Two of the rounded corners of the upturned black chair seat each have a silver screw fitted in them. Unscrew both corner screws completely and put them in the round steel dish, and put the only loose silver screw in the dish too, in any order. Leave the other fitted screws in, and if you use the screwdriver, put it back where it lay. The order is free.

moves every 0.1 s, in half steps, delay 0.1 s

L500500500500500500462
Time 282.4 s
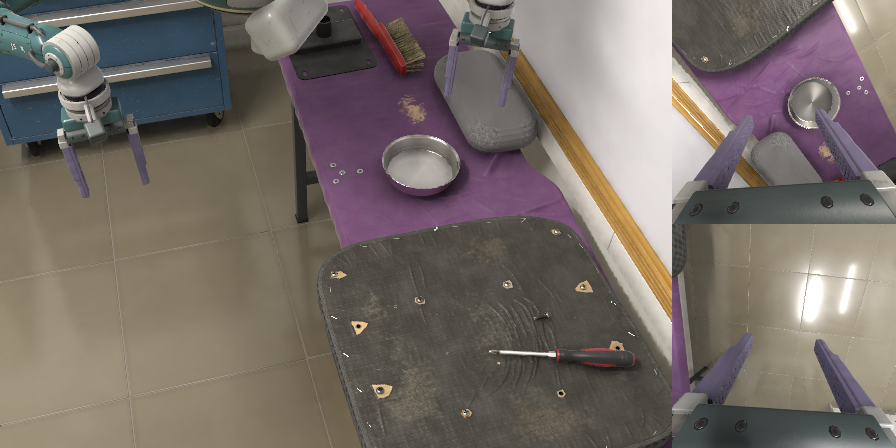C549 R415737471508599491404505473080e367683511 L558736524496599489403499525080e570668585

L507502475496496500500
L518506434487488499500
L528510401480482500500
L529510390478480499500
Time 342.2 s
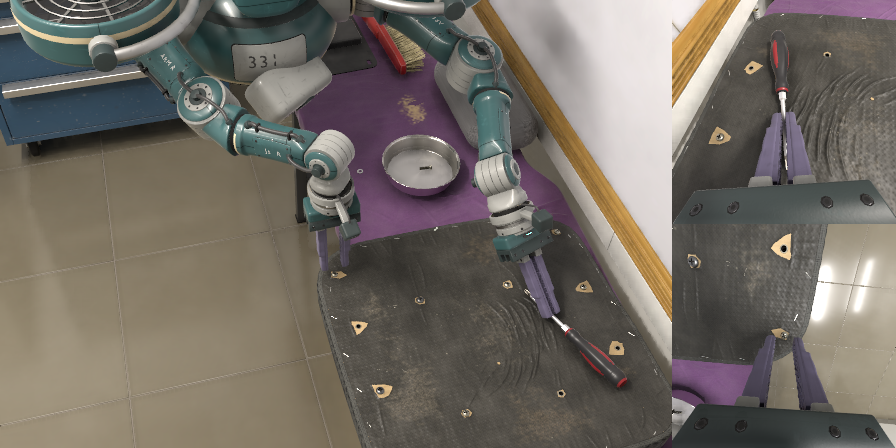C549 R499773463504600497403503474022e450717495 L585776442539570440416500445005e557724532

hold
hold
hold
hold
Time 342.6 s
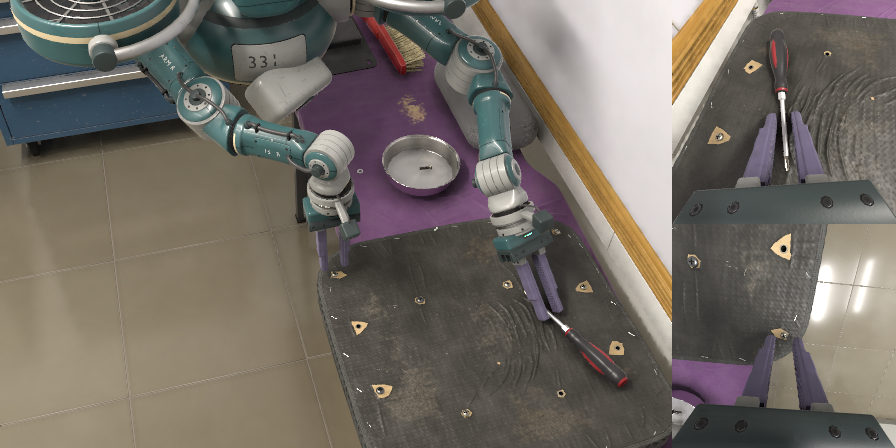C549 R499773463504600497403503474022e450717495 L585777442539571441416500445019e557724532

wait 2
R500500500502546499500 L491500502
R500500500503592498500 L481500505499502498503
R500500500505622496500 L474500506
R500500500503626495500 L473500504499502498504
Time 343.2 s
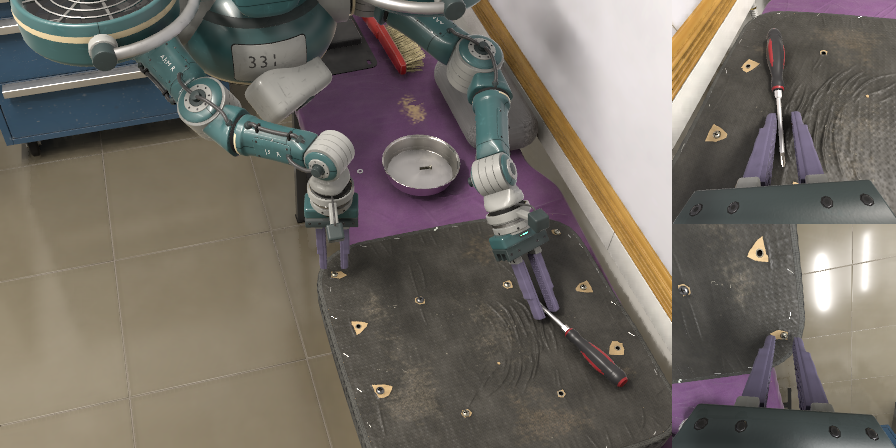C549 R499773463503600497401504511022e450717495 L583777442539570440416500446019e557724532

R501500502503626495500 L472500500497502500500e504498505
R500500500505626496500 L470500498497502500505e502496503
R500500500505628496500 L469500497
R500500500505626496500 L469500494499502498500
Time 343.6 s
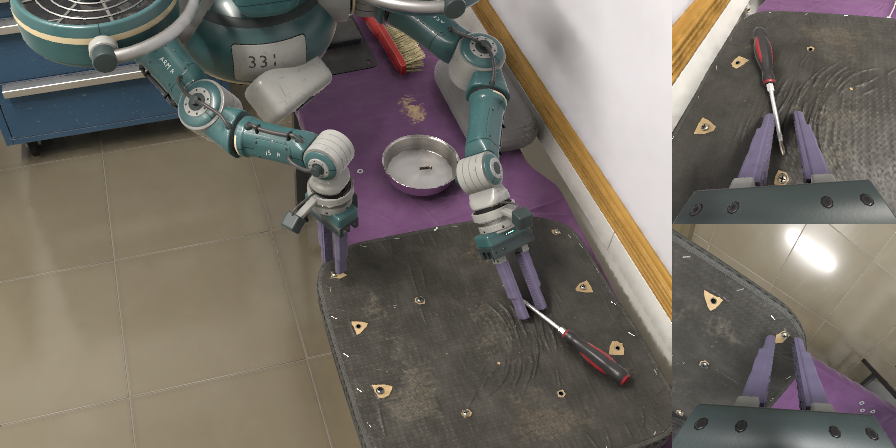C549 R499773463504600497442505581022e451719496 L577776442538569438415500447025e558724533

R500500500503626495500 L466500489
R500500500505626493500 L466502486499502498504
R500500500506626495500 L472500481
R500500500506626495500 L477500475500502500503
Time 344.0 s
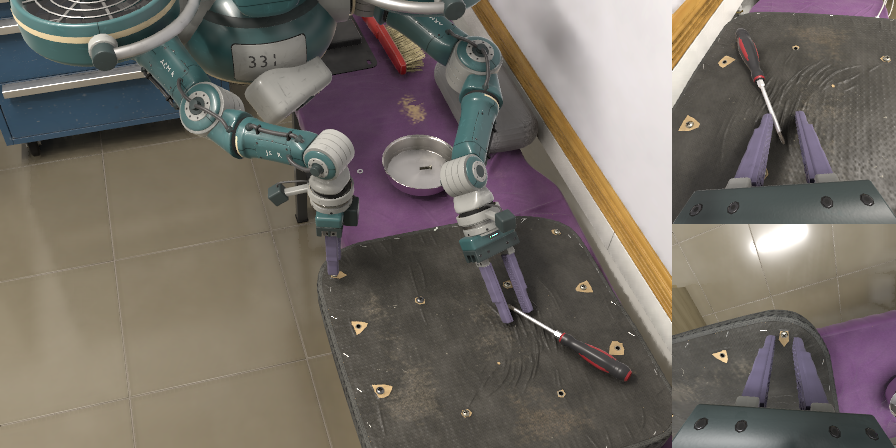C549 R499773463504600496521503598022e451720496 L571777440538568437415500448029e557724532

R500500500505626496500 L483500470
R500500500505626496500 L484500467
R500502500505626496500e500502503 L485498466
R500502500505626496500 L487498464500502500505
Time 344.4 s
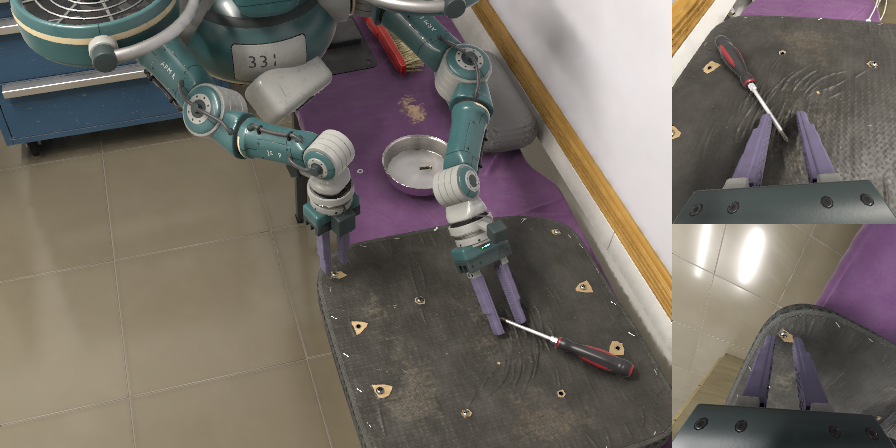C549 R499773463504600497587498550022e452721497 L568777434538568437414500449032e552725527

R499500498503626495500 L490498462
R500498500505622496500 L493500459500502500503
R500500500505608496500 L494500464
R500500500505590496500e499496498 L495504471500502500500
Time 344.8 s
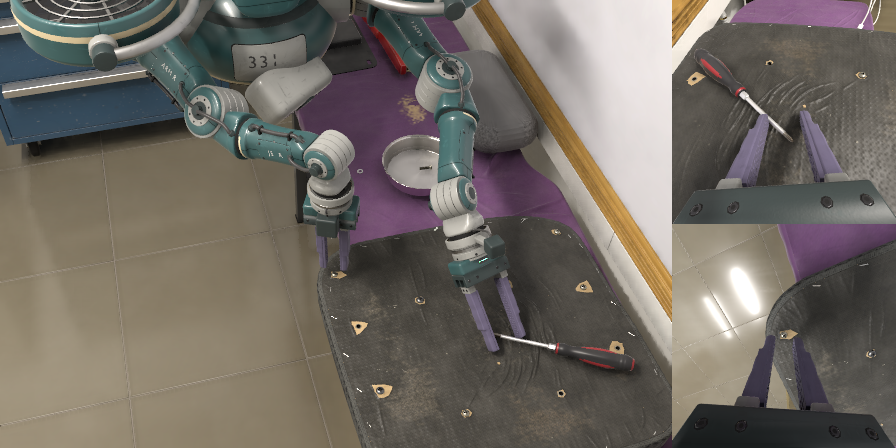C549 R499773463503600496596496471022e452721497 L566777427537569437414500450040e543724520

R500500500502580496500 L496502475
R500500500500558497500 L499498483499502498500e429490472
R501500502502530499500 L499496493e456494484
hold
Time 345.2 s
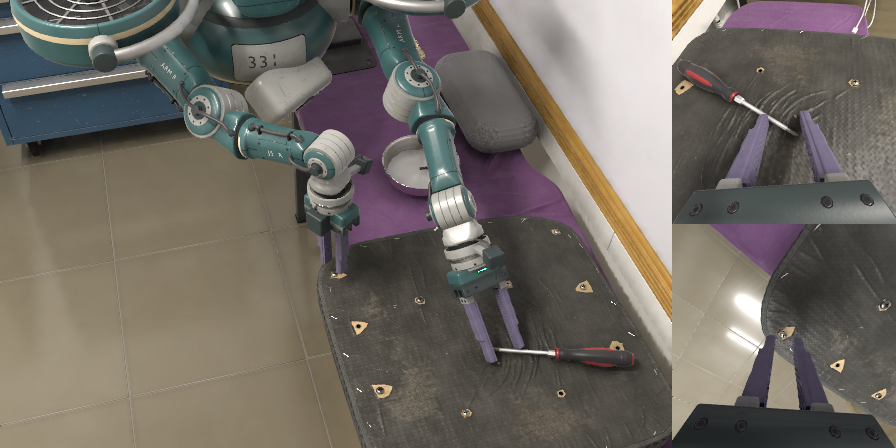C549 R499773463504600496574495433022e452721497 L565777423536568436413500451040e530723514

hold
hold
hold
R500500500500544497500 L502486499
R500500500502590496500e498502497 L503472498e531486506
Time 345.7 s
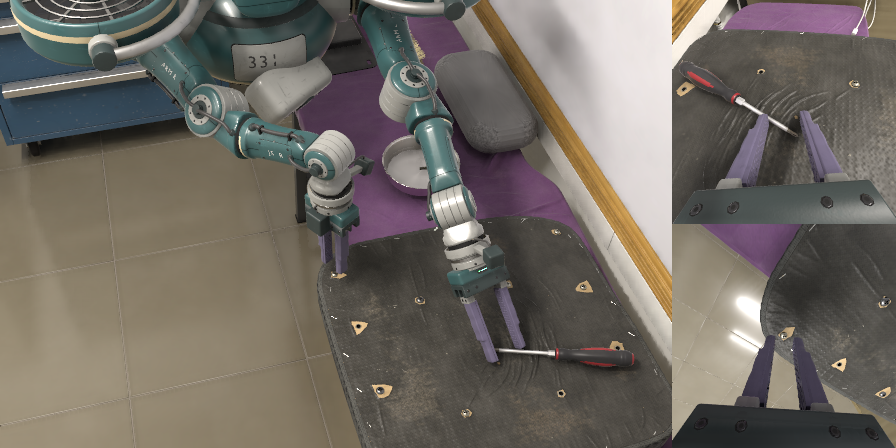C549 R499773463504600497572495430022e453721498 L565776423536568436413500451040e528723513

R499500498505620496500 L508458501e561480518
R500500500505616496500 L513456507
R501500502503580498500 L513468507
R500500500502536499500
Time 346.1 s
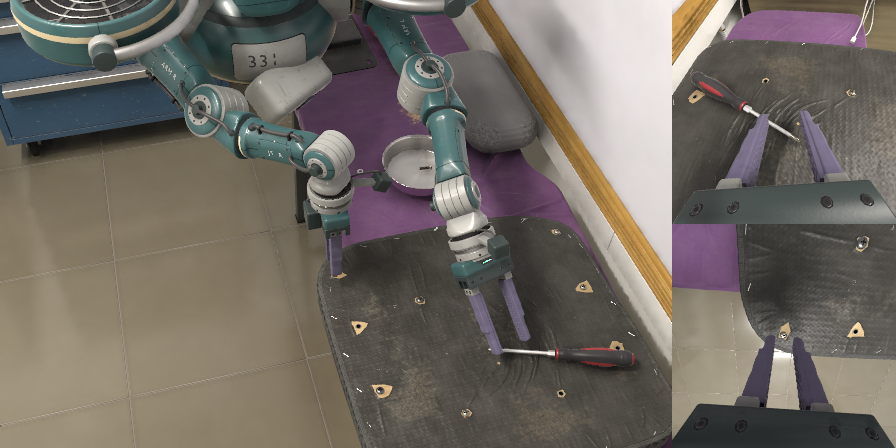C549 R499773463504600496514496401022e453721498 L566770423537568436413500450040e537720516

R497500500500508500500
hold
hold
hold
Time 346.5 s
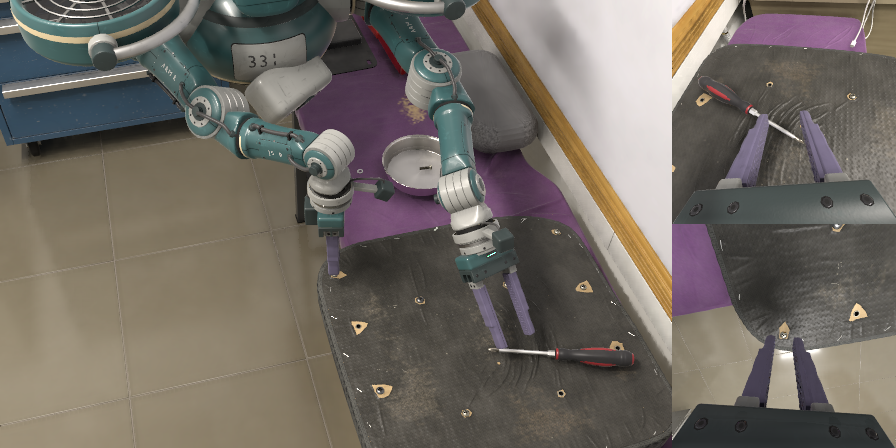C549 R499773463504600496498496400022e453722498 L567768424536568436413500451040e538719516

L511502530511508501482
L525502560522516503500
L538502582529524505500
R503500500 L539502587531526506500
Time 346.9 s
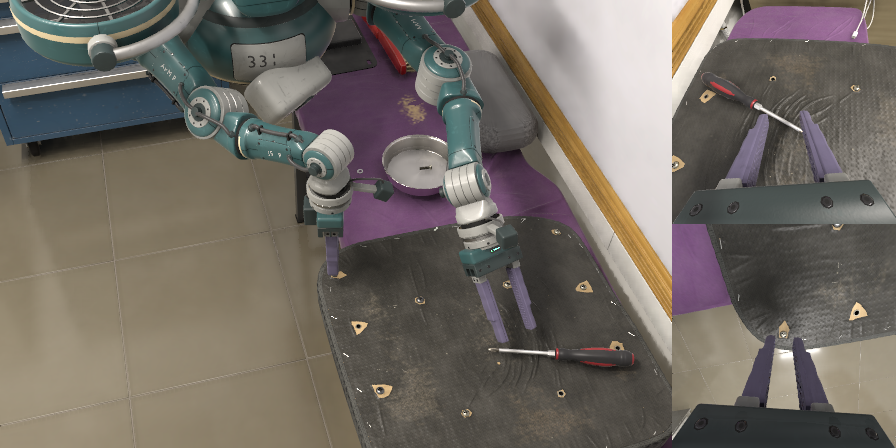C549 R499773463504600496498496400022e453722498 L569768428533572439411503454036e545718520

L536504587532526505500
L535502585531526503500
L535502585531526503500
L536502587532524505500
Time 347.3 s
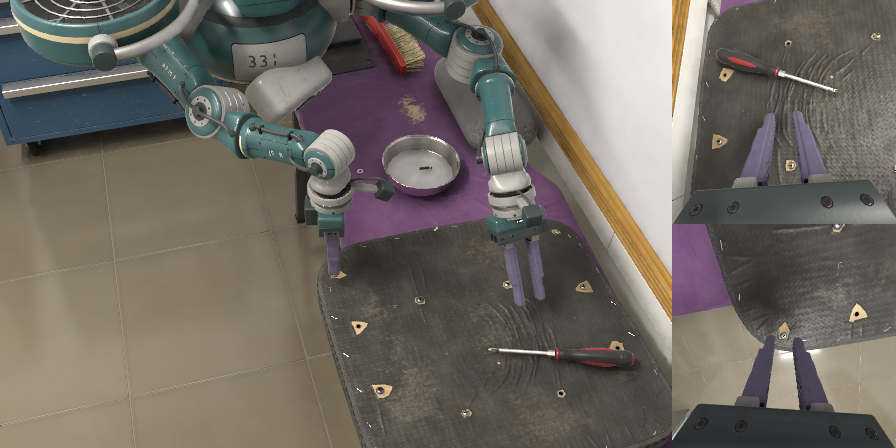C549 R499773463504600496498496400022e453722498 L576769444522584450405508471022e557715529

L536502587532524505500
L536500587532524505500
L536500587531526503500
L536500587531524503500
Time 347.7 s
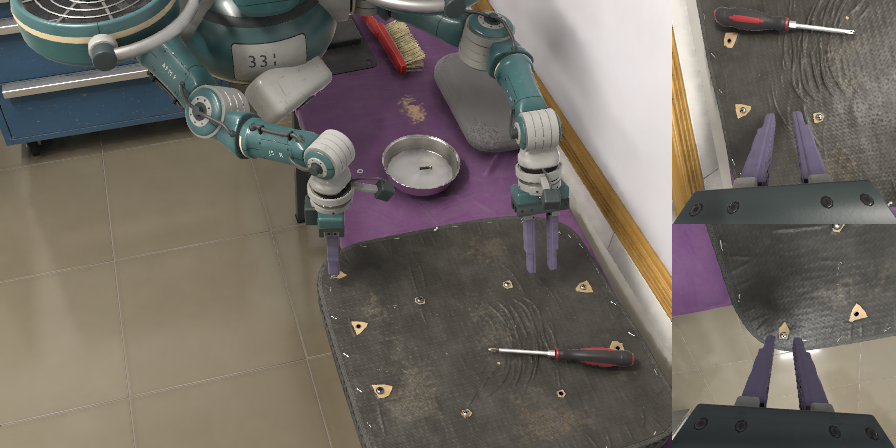C549 R499773463504600496498496400022e453722498 L583769461513593466401510489022e562713535

L537502588532524505500
L537500585532524505500
L534504575528522503500
L527510563522518503500
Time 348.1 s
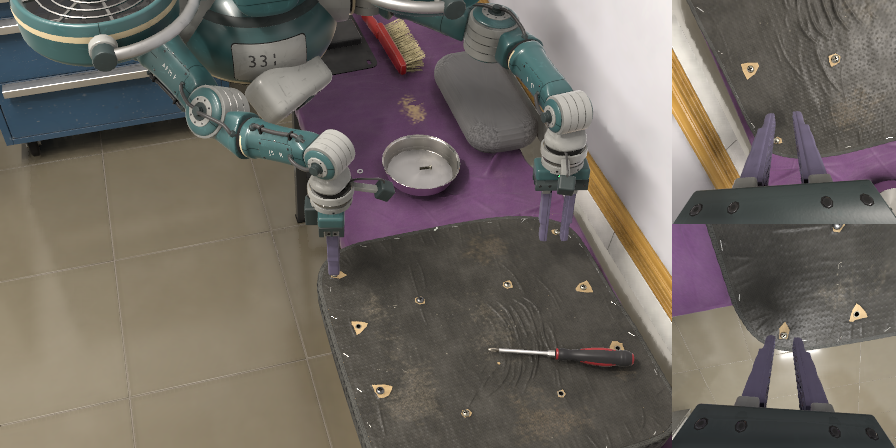C549 R499773463504600496498496400022e453722498 L591769477506598483400507507022e563711537

L519520546517512502500
L512526528513516500500
L506520513507548497500
L502510503506588495500
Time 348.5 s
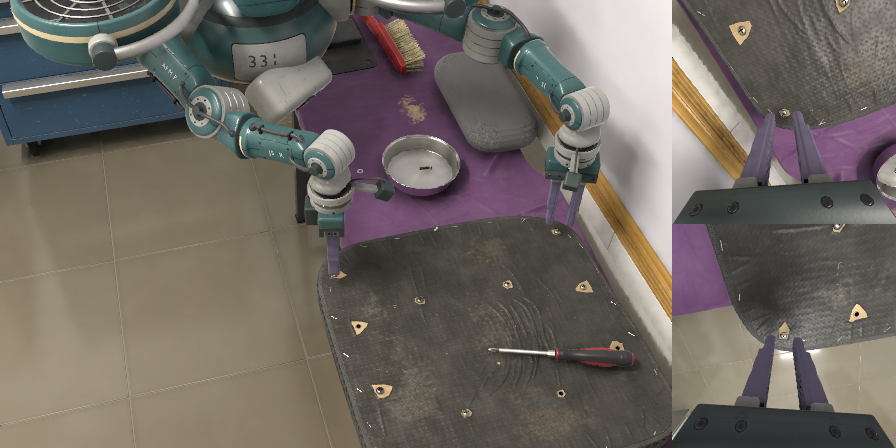C549 R499773463504600496498496400022e453722498 L595772487504600495402504518022e562711536

L501502502505614493500
L500500500506620495500
L500500500505622496500
L499500498505622496500
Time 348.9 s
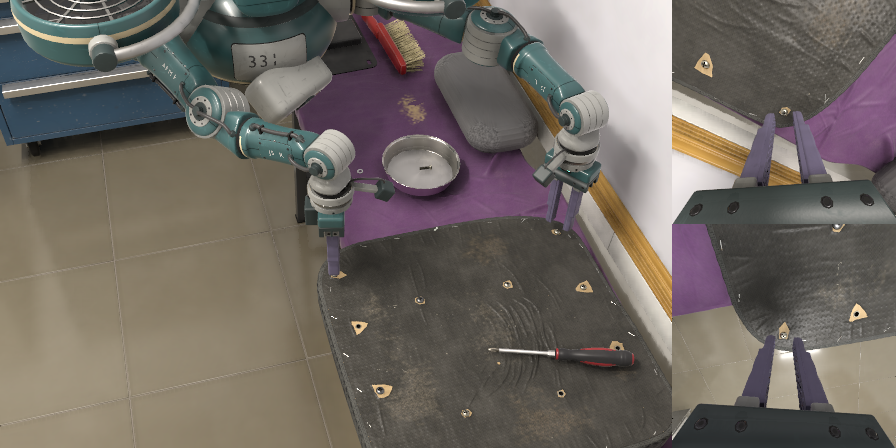C549 R499773463504600496498496400022e453722498 L595773487504600496433506574022e562712536

L499500498503622495500
L500500500505624493500
L501500502506622495500
L500500500506614495500
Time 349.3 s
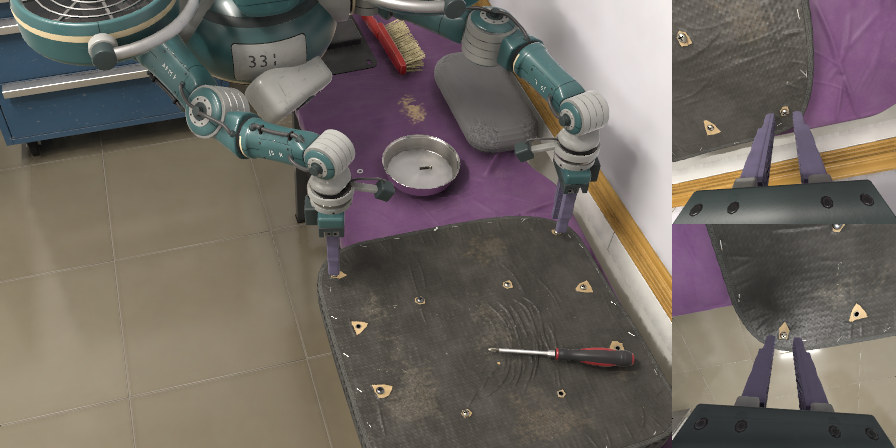C549 R499773463504600496498496400022e453722498 L595773487504600496507504600022e562712536

L500500500503578498500
L500500500502536499500
hold
hold
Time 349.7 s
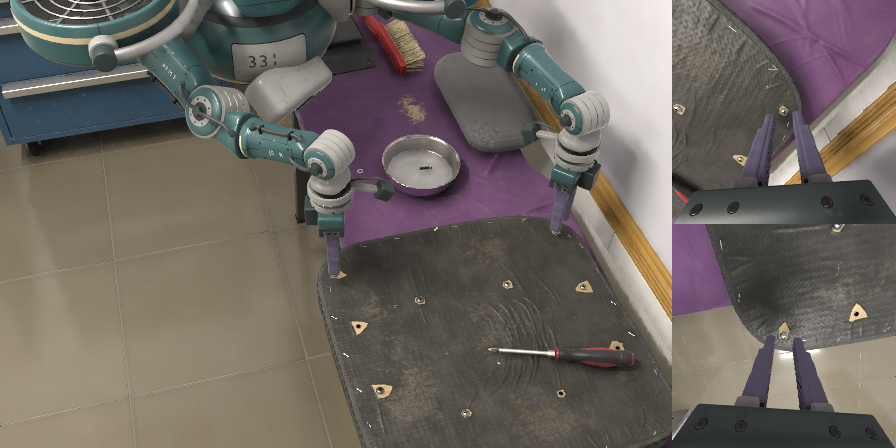C549 R499773463504600496498496400022e453722498 L595773487504600496557501582022e562712536

hold
R500516500500500500496 L501514502500500500496
R500528500 L503526500
R500532500 L503528500
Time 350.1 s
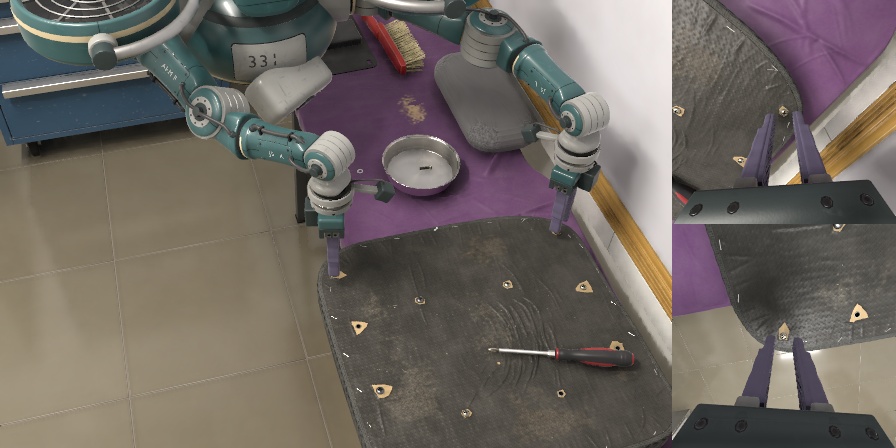C549 R499774463504600496498496400022e453722498 L595775487504600496558501582022e562712535

R500522500 L500520500
R500518500 L499514498
R500514500 L500512500
L500508500
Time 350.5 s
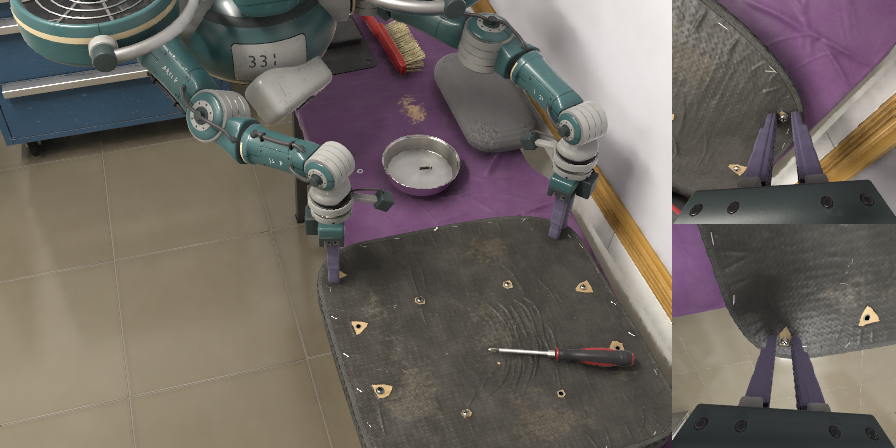C549 R499779463504600496498496400018e453724499 L596778487504600496558501582018e561714534

R500506500
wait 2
R500504500 L500502500
R502504499500500500482 L500502500500500500482
L500500500
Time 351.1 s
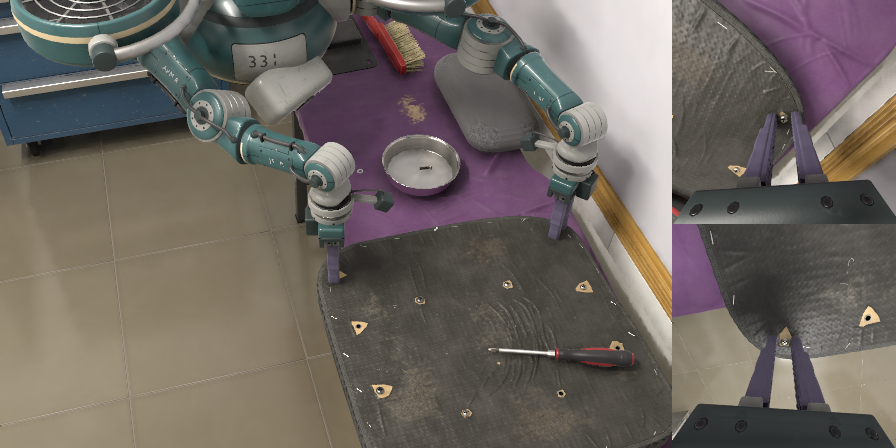C549 R499779463503600497499497400018e453724499 L596779487504600496558501582018e561714534

R502502499
hold
R500502497
hold
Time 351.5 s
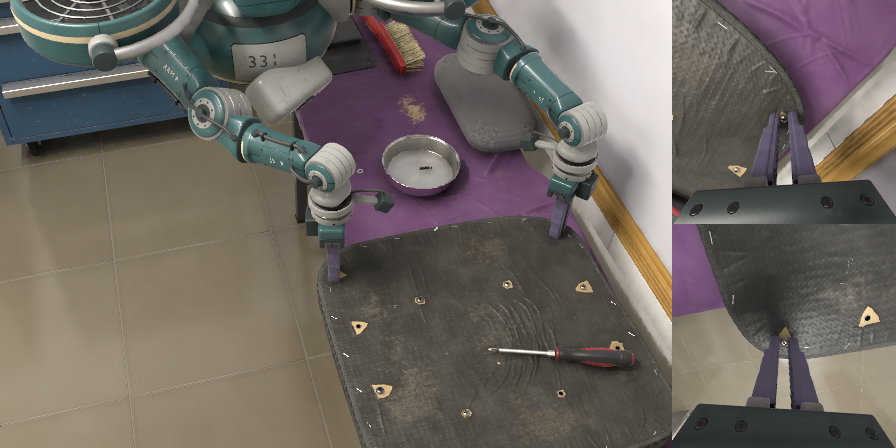C549 R499779463503600497499497400010e453723499 L596779487504600496558501582010e560714534

hold
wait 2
R500502500500494500500 L500500500500492500500
R500502500498458501500 L500500500498456501500
R500502500497416502500 L500500500495414504500
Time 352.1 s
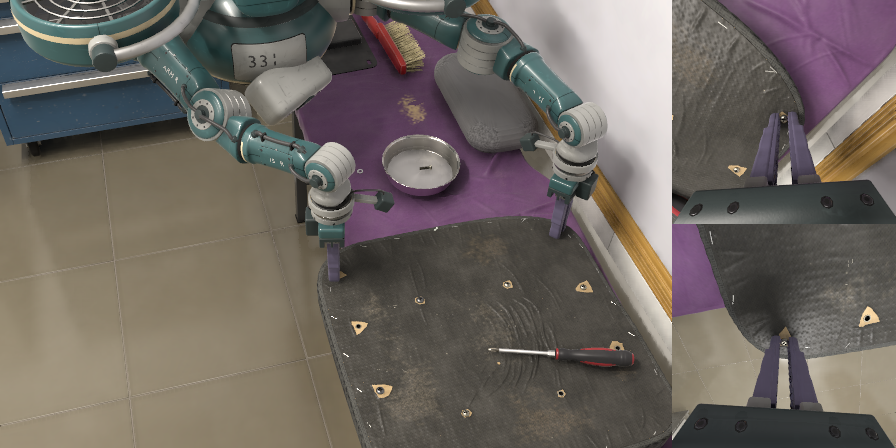C549 R499779463503600496499496400010e453724499 L596779487504600496557501582010e560714534

R500502500495388504500 L500500500494386505500
R500502500495382504500 L500502500494378505500
R500504500495380504500e493494491 L500502500495376504500
R500504500497378505500 L500502500495376504500
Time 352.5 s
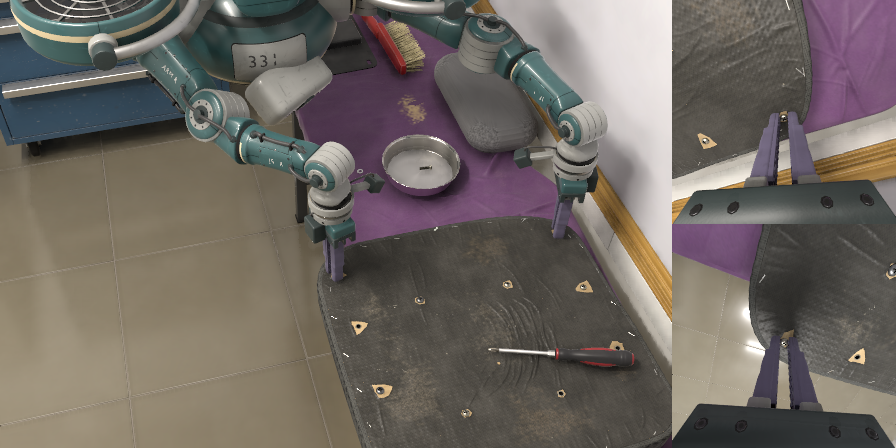C549 R499779463504600496558494418010e452724498 L596778487504600496496504600010e561714535

R500504500497378505500 L500502500494376505500
R500504500495378504500 L500502500494378505500
R500504500495380504500 L500502500494378505500
R500504500495380504500 L500502500494378505500
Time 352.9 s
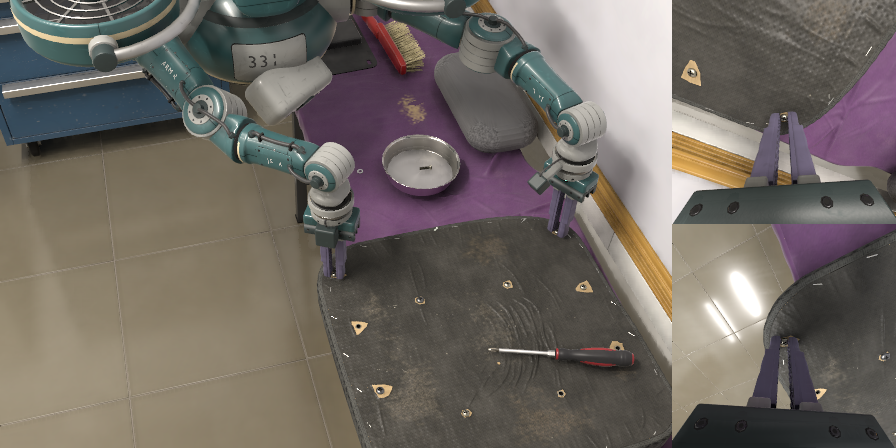C549 R499778463504600496599495483010e451722497 L596778487504600496425506566010e561715535

R500504500495380507500 L500502500494376505500
R500504500494380505500 L500502500495378507500
R498504501494380505500 L500502500495378507500
R498504501495380504500 L500502500494378505500
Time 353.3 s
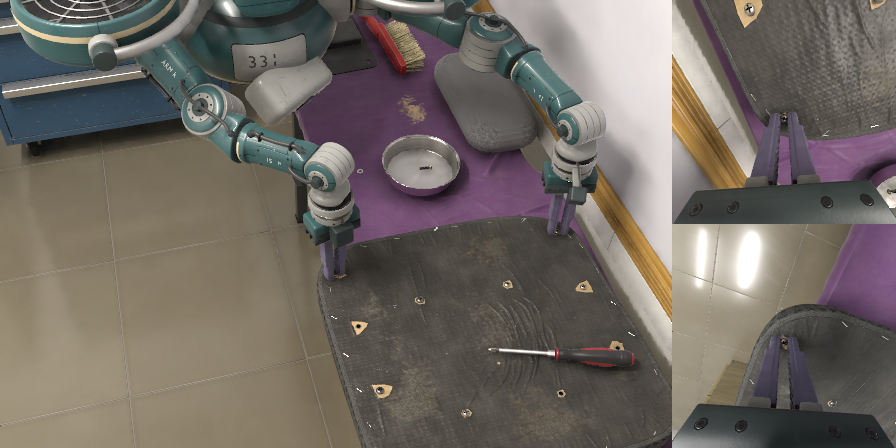C549 R499778463504600496581499558010e451721497 L596778487504600496400504491010e562715535

R498504501497378505500 L500502500495378504500
R498504501497378505500 L500502500495378504500
R498504501495380507500 L500502500495378504500
R498504501494380505500 L500504500494376505500
